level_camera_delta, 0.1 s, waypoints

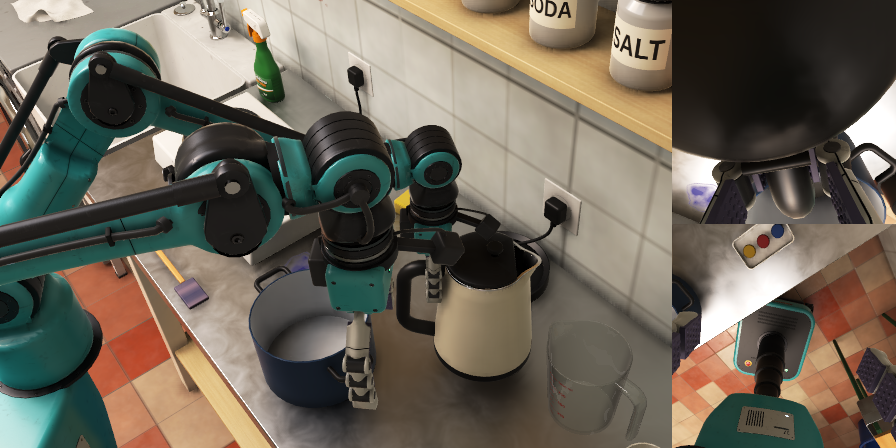R -43 658 503, 0 100 0, -18 0 -98, 116. L 37 912 813, -3 100 -1, -9 -1 -100, 19. Camera 1960, -9 68 73, 99 13 0

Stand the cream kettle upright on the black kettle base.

R499500500500500500500 L510494516499476498481
